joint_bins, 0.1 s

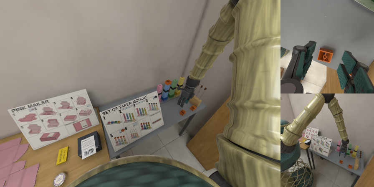R joints 140 12 -20 115 10 -24 -60, 621 -456 121, 0 0 -100, 47 -88 0, 57. Torso joints 605. Base. Camera 133 -12 721, 73 -11 -67, -15 -99 0

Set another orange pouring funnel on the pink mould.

125 132 128 130 126 134 126 129 128 128 128 128
